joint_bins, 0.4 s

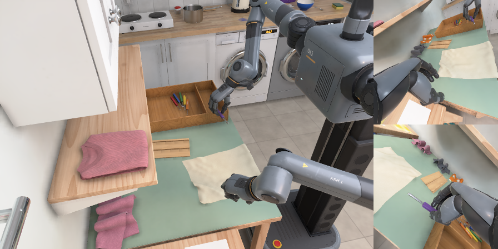R joints 77 100 -128 143 -2 -39 98, 401 -232 947, 0 0 -100, 98 18 0, 10, tips 17 34 123, 25 61 124, 6 61 124, -14 60 121. L joints 1 70 -10 124 87 -60 -14, 464 254 981, -14 -11 -98, -67 75 1, 40, tips 17 -19 123, 26 -75 125, 6 -75 125, -13 -40 67. Torso joints 736. Base. Camera 681 720 1699, -9 -76 -64, -99 16 -5

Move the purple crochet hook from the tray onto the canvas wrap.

183 62 66 128 105 92 198 0 128 128 128 128 128 128 128 128 128 128 128 128 128 128 128 128 128 128 128 106 128 128 128 128 128 128 128 128 128 128 128 128 128 128 128 128
